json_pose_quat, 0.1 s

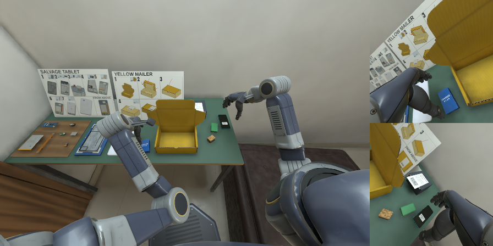R 511 -331 174, 0 -1 -100, 97 26 0, 80, tips 15 -1 124, 21 94 126, 4 95 125, -12 95 122, -28 96 107. L 492 134 124, 1 0 -100, -100 -1 -1, 90, tips 15 4 125, 21 -100 126, 4 -102 126, -12 -103 122, -28 -100 105. Base. Camera 109 -16 616, 64 -12 -76, -18 -98 0
{"right": {"position": [0.511, -0.331, 0.174], "rotation": [0.003, 0.609, 0.793, -0.002], "gripper": 0.080, "thumb": [0.015, -0.001, 0.124], "index": [0.021, 0.094, 0.126], "middle": [0.004, 0.095, 0.125], "ring": [-0.012, 0.095, 0.122], "little": [-0.028, 0.096, 0.107]}, "left": {"position": [0.492, 0.134, 0.124], "rotation": [0.003, -0.709, 0.705, -0.001], "gripper": 0.090, "thumb": [0.015, 0.004, 0.125], "index": [0.021, -0.100, 0.126], "middle": [0.004, -0.102, 0.126], "ring": [-0.012, -0.103, 0.122], "little": [-0.028, -0.100, 0.105]}, "base": [0.000, 0.000, 0.000]}

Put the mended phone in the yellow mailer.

{"right": {"position": [0.520, -0.336, 0.159], "rotation": [0.007, 0.545, 0.838, 0.000], "gripper": 0.073, "thumb": [0.015, 0.002, 0.124], "index": [0.021, 0.093, 0.126], "middle": [0.004, 0.093, 0.125], "ring": [-0.013, 0.095, 0.122], "little": [-0.027, 0.095, 0.107]}, "left": {"position": [0.490, 0.134, 0.087], "rotation": [0.003, -0.710, 0.704, -0.002], "gripper": 0.092, "thumb": [0.015, 0.008, 0.125], "index": [0.021, -0.101, 0.125], "middle": [0.004, -0.102, 0.125], "ring": [-0.013, -0.103, 0.122], "little": [-0.028, -0.101, 0.104]}}
